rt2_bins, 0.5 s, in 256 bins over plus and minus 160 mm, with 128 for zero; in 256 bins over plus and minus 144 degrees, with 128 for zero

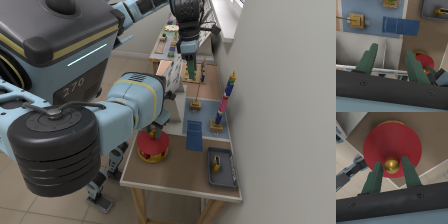R 387 -11 119, 0 1 -100, 98 -22 0, 36. L 462 181 297, 23 4 -97, 14 -99 -1, 51. Base. Camera 571 -389 614, -24 69 -68, 93 37 5

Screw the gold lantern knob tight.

0 128 128 128 128 128 128 255 128 128 128 128 128 128 136 128 128 128
